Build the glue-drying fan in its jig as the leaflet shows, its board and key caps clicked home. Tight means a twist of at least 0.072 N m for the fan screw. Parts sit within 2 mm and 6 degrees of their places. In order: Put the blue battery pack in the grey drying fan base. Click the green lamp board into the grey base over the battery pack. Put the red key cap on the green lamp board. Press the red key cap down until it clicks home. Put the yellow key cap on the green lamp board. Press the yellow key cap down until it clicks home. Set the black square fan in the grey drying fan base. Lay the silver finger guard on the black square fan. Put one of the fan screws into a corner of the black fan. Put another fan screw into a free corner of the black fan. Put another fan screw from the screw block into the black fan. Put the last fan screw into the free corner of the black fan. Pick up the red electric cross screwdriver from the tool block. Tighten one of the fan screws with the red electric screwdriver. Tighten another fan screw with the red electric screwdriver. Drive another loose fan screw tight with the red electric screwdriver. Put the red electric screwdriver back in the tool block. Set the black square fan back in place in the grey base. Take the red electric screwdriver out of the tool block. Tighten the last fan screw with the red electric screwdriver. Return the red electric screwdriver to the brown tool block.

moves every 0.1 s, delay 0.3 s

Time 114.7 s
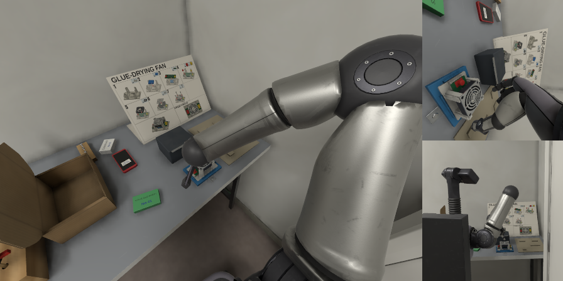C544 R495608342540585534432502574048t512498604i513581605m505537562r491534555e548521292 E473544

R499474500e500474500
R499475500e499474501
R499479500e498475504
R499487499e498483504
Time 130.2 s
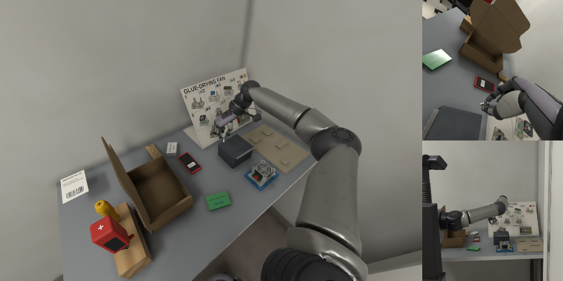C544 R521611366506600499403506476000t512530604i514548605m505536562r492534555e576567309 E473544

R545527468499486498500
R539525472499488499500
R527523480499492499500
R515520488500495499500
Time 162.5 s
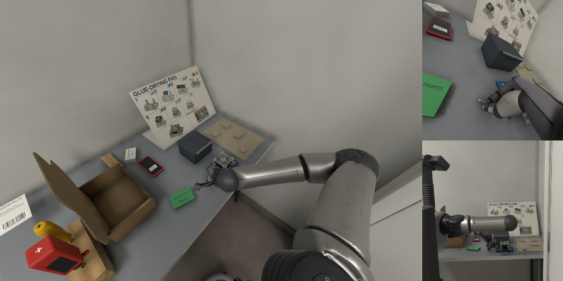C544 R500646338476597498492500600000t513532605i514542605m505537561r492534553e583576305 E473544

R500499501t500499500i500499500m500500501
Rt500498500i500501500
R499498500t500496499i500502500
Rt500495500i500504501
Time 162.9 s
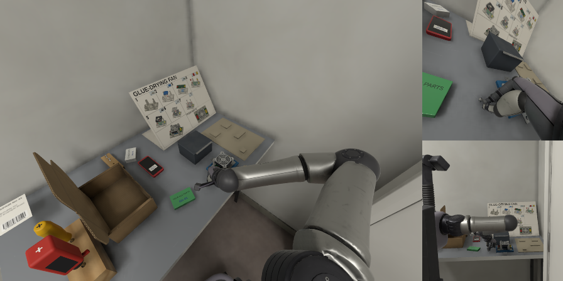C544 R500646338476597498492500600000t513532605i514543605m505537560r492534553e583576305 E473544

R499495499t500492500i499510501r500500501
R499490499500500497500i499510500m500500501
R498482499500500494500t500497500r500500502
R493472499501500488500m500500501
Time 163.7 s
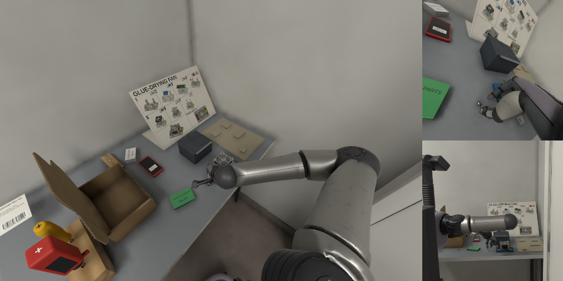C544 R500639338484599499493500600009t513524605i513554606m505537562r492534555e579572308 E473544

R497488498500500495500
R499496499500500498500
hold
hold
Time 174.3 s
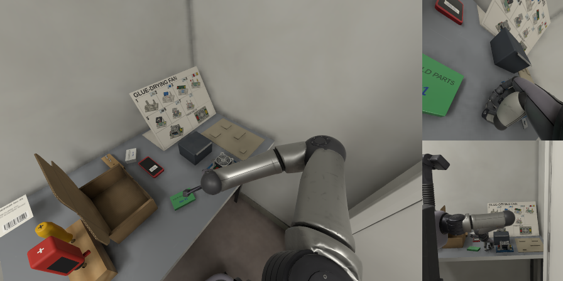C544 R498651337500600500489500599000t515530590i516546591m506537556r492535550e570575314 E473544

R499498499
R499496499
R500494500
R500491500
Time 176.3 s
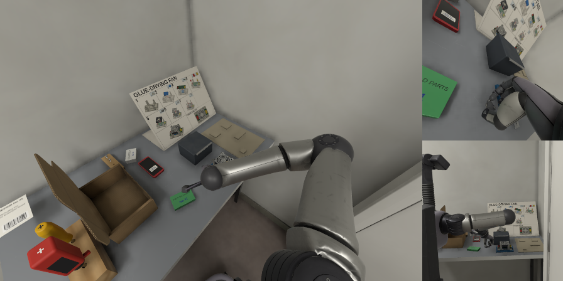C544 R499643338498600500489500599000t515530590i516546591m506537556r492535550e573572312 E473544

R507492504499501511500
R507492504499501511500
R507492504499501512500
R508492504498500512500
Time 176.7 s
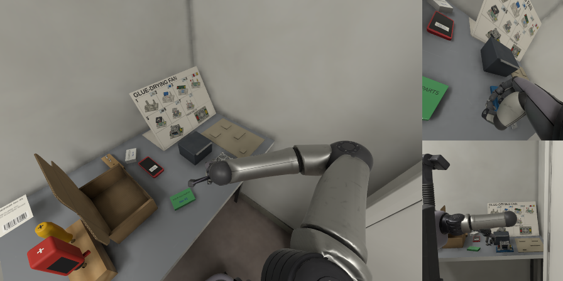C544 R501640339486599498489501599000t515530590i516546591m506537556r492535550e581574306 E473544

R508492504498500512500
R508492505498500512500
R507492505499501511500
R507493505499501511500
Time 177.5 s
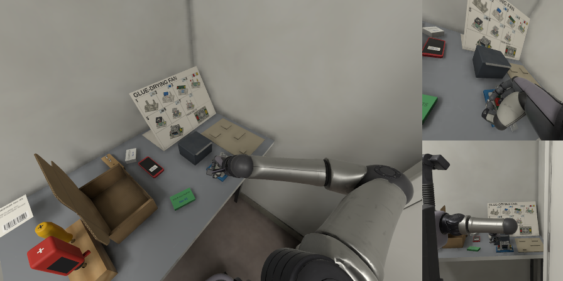C544 R505635342460592495490502600000t515530590i516546591m506537556r492535550e594579293 E473544

R508493504499500511500
R508493504499500511500
R507493505499501512500
R507493505498501512500
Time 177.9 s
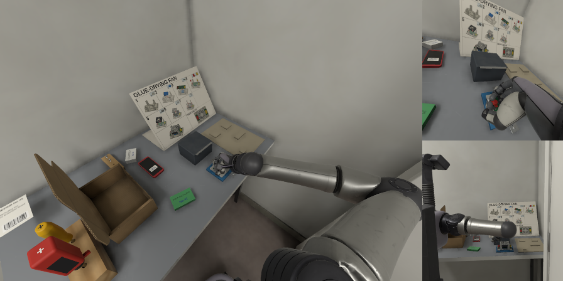C544 R507632344448585493491503600000t515530590i516546591m506537556r492535550e597581287 E473544

R507494505498501512500
R508494505498501511500
R508495505499500511500
R508496505499500511500
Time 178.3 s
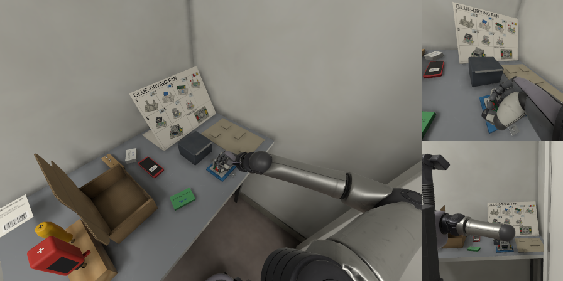C544 R510630346437577492491503600000t515530590i516546591m506537556r492535550e600583282 E473544

R508497505499501512500
R508497505498501512500
R508498506498501512500
R508499506498500511500
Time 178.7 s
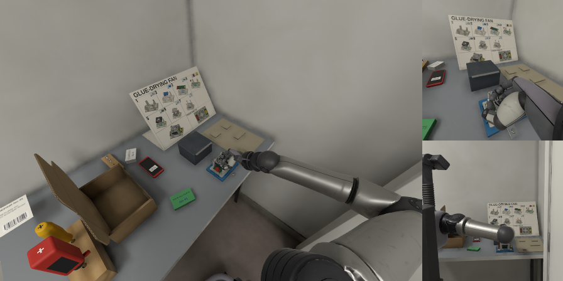C544 R512628348427568491491504600000t515530590i516546591m506537556r492535550e601584279 E473544

R509500506499501511500
R509500507499501511500
R509500507499501512500e501510494
R509500507499501512500
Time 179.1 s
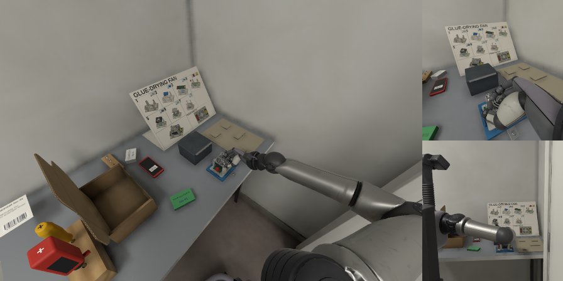C544 R515627350418557490491505599000t515530590i516546591m506537556r492535550e602585277 E473544

R509500507499501512500
R509500506498501511500
R508500506498500511500
R508501506498500511500
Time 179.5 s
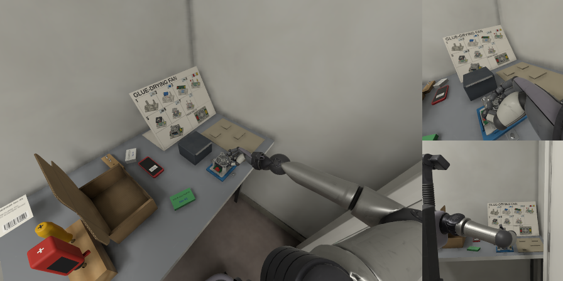C544 R518627352411545490492505600000t515530590i516546591m506537556r492535550e602590274 E473544

R508501506499500512500
R508501506499501512500
R508501506499501512500
R508502506499501512500
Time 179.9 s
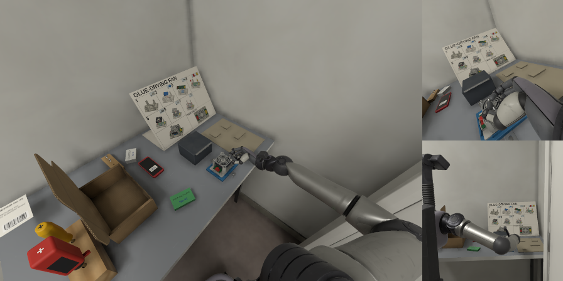C544 R521627354406532490491506599000t515530590i516546591m506537556r492535550e600598272 E473544

R508503506499500511500
R506508504499500509500
R504511503499500506500
R501510501
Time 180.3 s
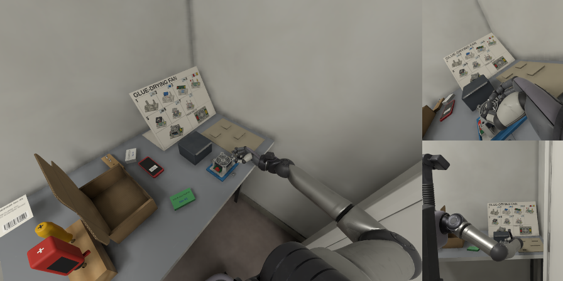C544 R524628357402519490491506599000t515530590i516546591m506537556r492535550e597607270 E473544

hold
hold
hold
hold
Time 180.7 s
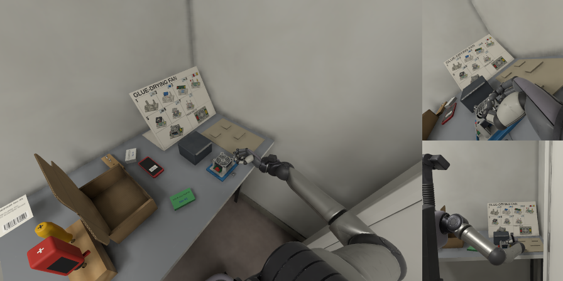C544 R525631357401513490491507599000t515530590i516546591m506537556r492535550e595612270 E473544

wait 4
R499500502
R498501504
R497501506
R497502506
R496502505
R496502503
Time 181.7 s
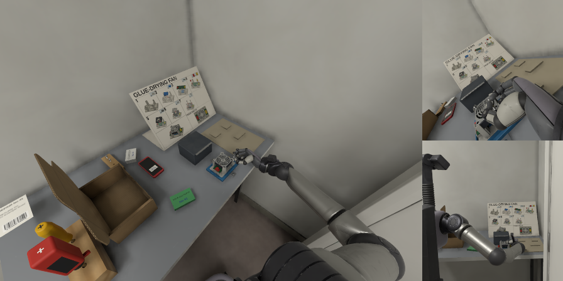C544 R525631358401513490491507599000t515530590i516546591m506537556r492535550e595612271 E473544

R497502502
hold
hold
hold
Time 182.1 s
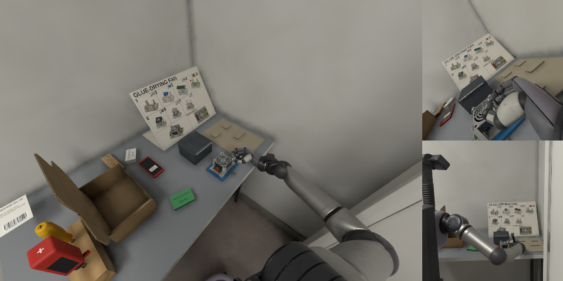C544 R524632360401513490491507599000t515530590i516546591m506537556r492535550e594612272 E473544

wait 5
R498501501
R496503502
hold
hold
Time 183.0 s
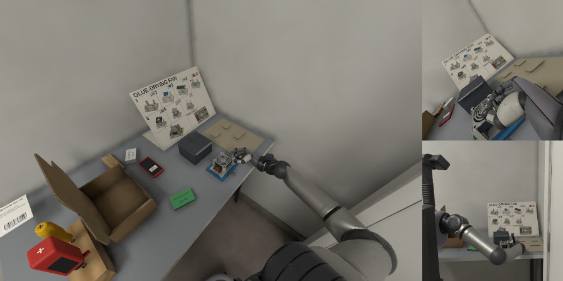C544 R524632360401513490491507599000t515530590i516546591m506537556r492535550e594612273 E473544

hold
Rt499502499i501497498
Rm500500501
Ri500497499
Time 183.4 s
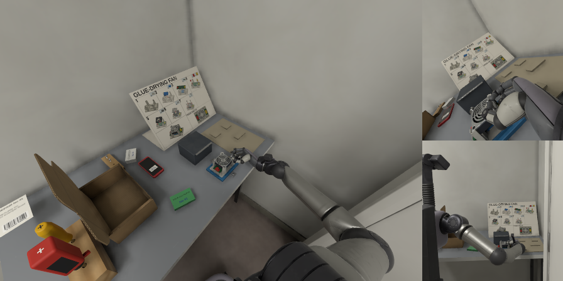C544 R523633361401513490491507599000t515530590i516546591m506537556r492535550e593613273 E473544

Rr500500501
hold
hold
hold
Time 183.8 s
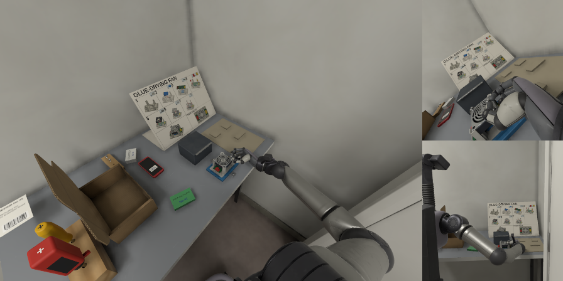C544 R523633361401513490491507599000t514529590i516546591m506537556r492535550e593613273 E473544

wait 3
R499499500
hold
R499499501
R500499501
R500499501
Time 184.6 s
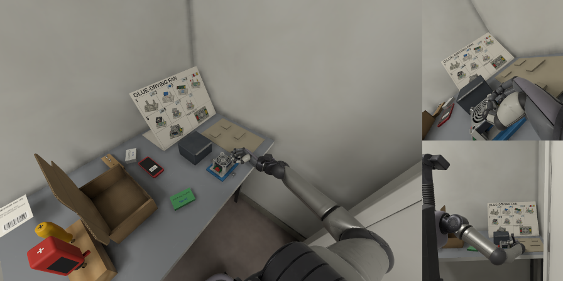C544 R523633361401514490491507599000t514529590i516546591m506537556r492535551e593613273 E473544

hold
hold
hold
hold
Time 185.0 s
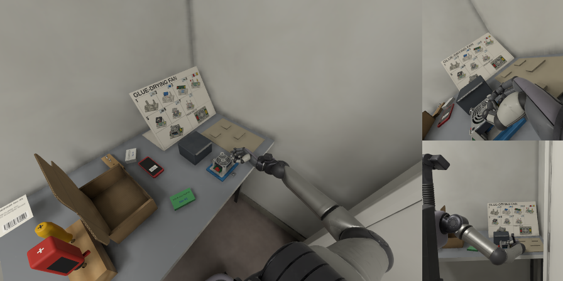C544 R523633361401513490491507599000t514529590i516546592m506537556r492535551e593613274 E473544

hold
hold
hold
hold
R499500500
R499500501
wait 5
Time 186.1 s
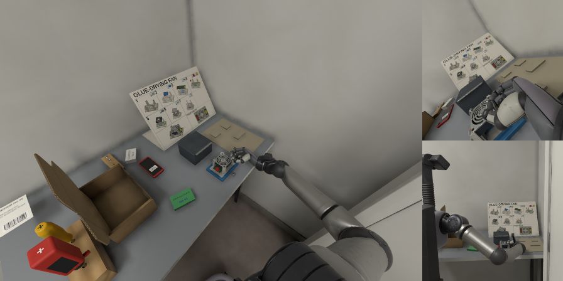C544 R523633362401513490491507599000t514529590i516546592m506537556r492535551e593613274 E473544

R499500500
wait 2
R499500499
hold
Rt501502500m500500501
hold
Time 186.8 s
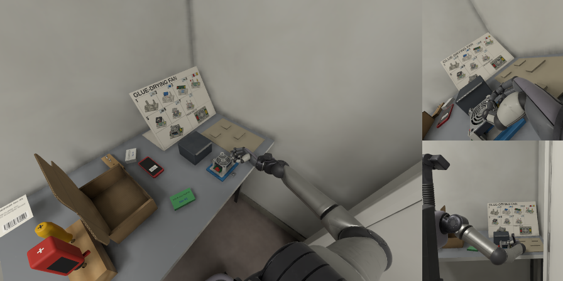C544 R523633362401514490491507599000t514529590i516546592m506537556r492535551e593613274 E473544

hold
R499500500501500500500
R499501499502500500500
R500501499504500500500t501503499
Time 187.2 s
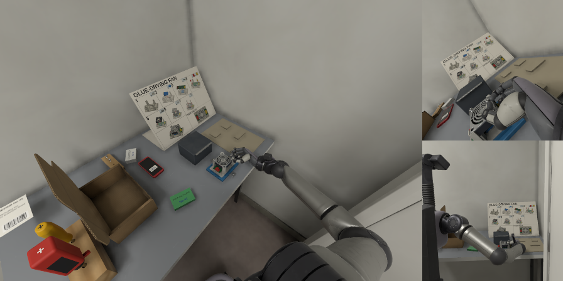C544 R523633362401513490491507599000t515529591i516545591m506536557r492535551e593613274 E473544

R500501499505500500500
R499501499505500500500
R499501499504500501500
R499501499503500500500
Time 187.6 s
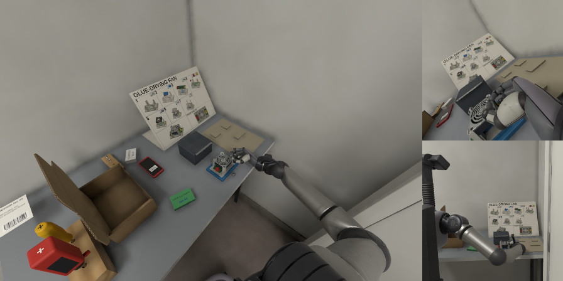C544 R523634361401514490491504599000t515529591i516545592m506537557r492535551e592615273 E473544

R499501499502500500500
R499501499502500500500
hold
hold
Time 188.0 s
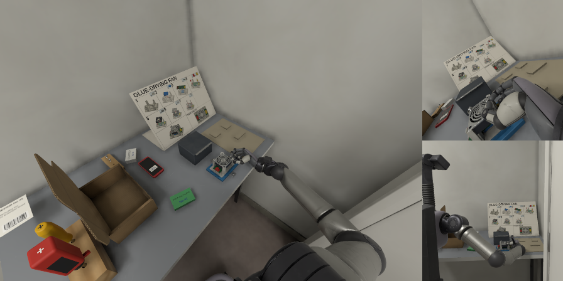C544 R523634361401514491491499600000t515530591i516545592m506537557r492535551e591617272 E473544

hold
hold
Rt500502499i500499499
Rt499500500i500499500
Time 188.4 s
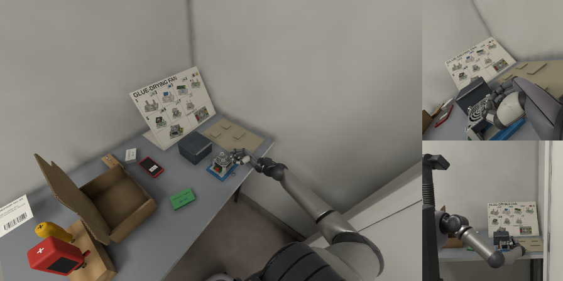C544 R523635361401514491491498600000t515530591i516545592m506537557r492535551e591618272 E473544

Rt500498500i500502500
Rt500497500i499503500
Rt500493500i499508500m500500501r500500501
Rt500496500i499508500m500500502r500499503
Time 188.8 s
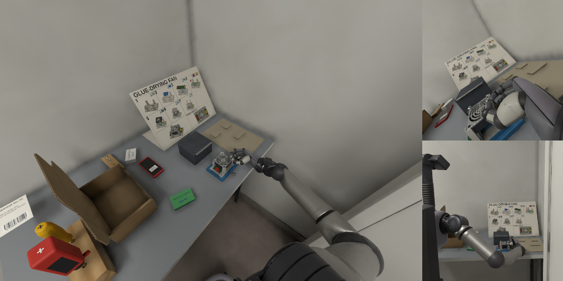C544 R523635361401514491491498600000t515530591i516546592m506537557r492535551e591618272 E473544

Rr500499503
Rm500500504r500499503
Rt500500499r500500502
hold
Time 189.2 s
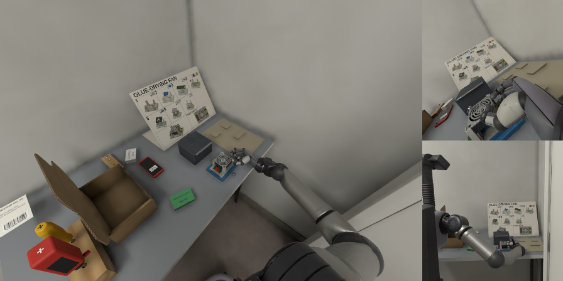C544 R523635361401514491491498600008t515524591i515554592m506536559r492534553e591618272 E473544

hold
hold
R500498500
R501497500
R503494500
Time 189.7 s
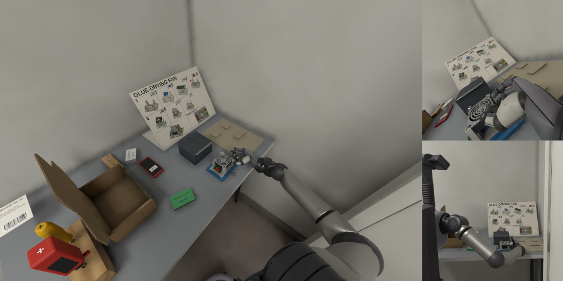C544 R523635361401514491491498600009t515524590i514555592m506536562r492534555e591618272 E473544

R505491500
R506487500
R507483501
R506482501
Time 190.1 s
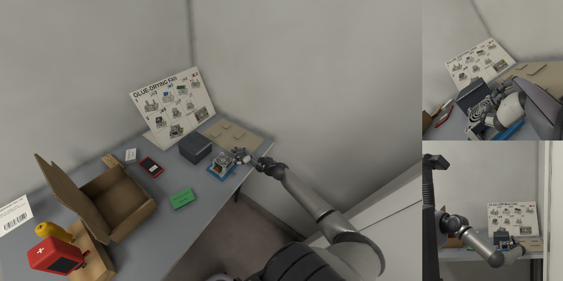C544 R524633361401514491491498600009t515524590i514555592m506536562r492534555e591617272 E473544

R505483500
R503488500
R501493500
hold
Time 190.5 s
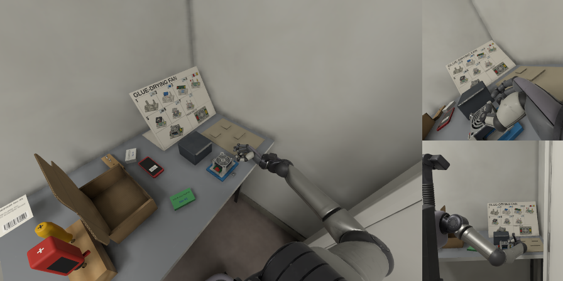C544 R527628362401514491491498600009t515524590i514555592m506536562r492534555e594613272 E473544

hold
hold
hold
R497494500504496496500
R495490500510492491500
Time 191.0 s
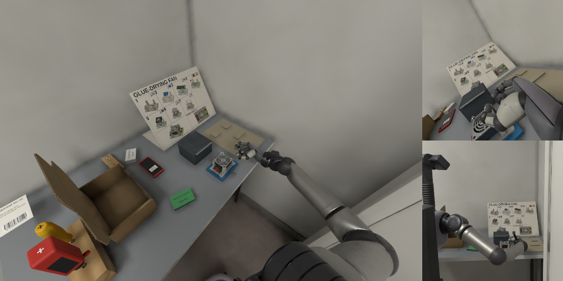C544 R527626362401514491491498600009t515524590i514555592m506536562r492534555e594612272 E473544

R492487501516487486500
R490487502520484483500
R489487502522482481500e501475526
R488488501523481480500e502466528
R489489501521483481500e503460526
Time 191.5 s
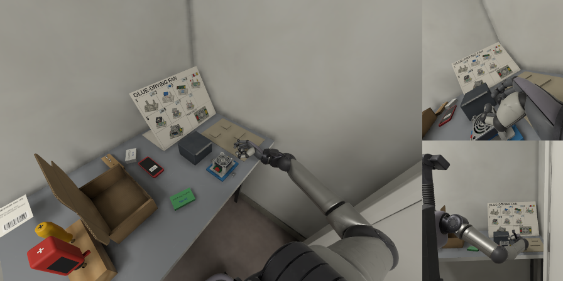C544 R526623362405525484480488597009t515524590i514555592m506536562r492534555e594609277 E473544

R490489500519484483500e501460524
R495490499517487485500e502440523
R498491499513490488500
R495495500510493491500e491423524
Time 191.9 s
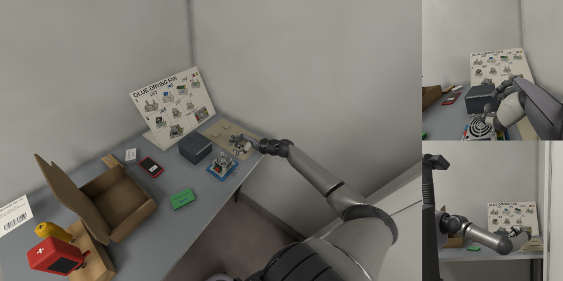C544 R522621362418551475456471585009t515524590i514555592m506536562r492534555e595597286 E473544

R493496500508494493500
R490498501507494494500
R490497500507494494500
R494496500507494494500
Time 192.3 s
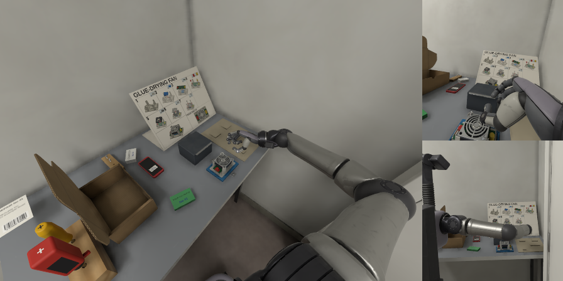C544 R522618362428565475442465574009t515524590i514555592m506536562r492534555e594575293 E473544

R494495499510492492500
R491492499515488487500
R488490499519484483500
R487489498522482480500
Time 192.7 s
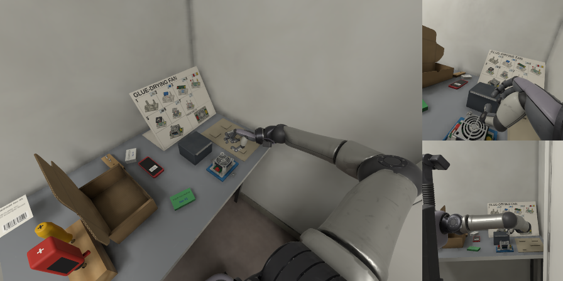C544 R520618362435572475435464567009t515524590i514555592m506536562r492534555e591569296 E473544

R487489498523481480500
R487489498524481480500
R487489498524481480500
R487489497523481479500
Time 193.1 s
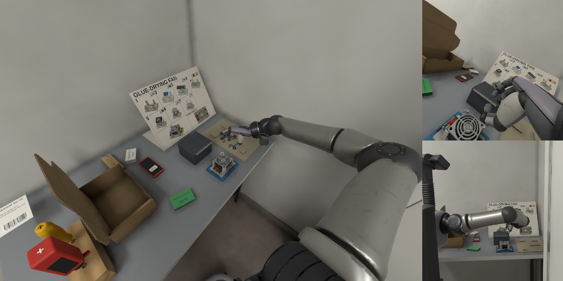C544 R517616362454587483418466545009t515524590i514555592m506536562r492534555e586561298 E473544

R487490497523481479500
R488491497522482480500
R489492497520484483500
R491494497516487486500
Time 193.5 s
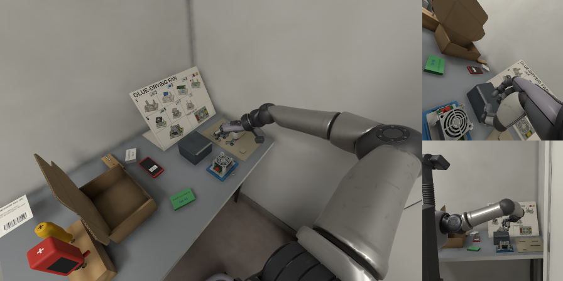C544 R513612362478598502404478517009t515524590i514555592m506536562r492534555e581551300 E473544

R493496498512490490500
hold
hold
hold
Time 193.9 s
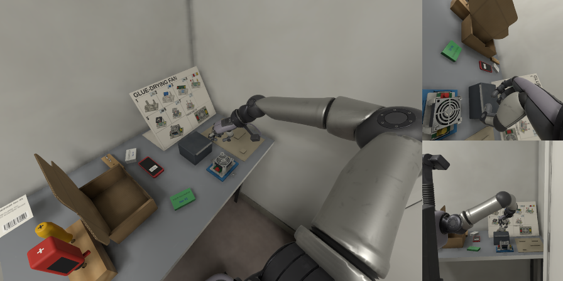C544 R511610362496598522400496496009t515524590i514555592m506536562r492534555e576543299 E473544

hold
B501500503
B502501513
B505503527
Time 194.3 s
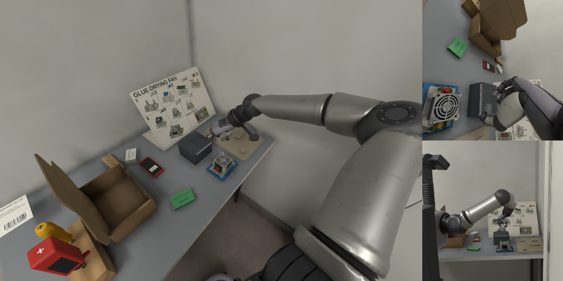C544 R510610362498597525400500492009t515524590i514555592m506536562r492534555e575543299 E473544

B508505542
B510507554
B512508563
B513509569
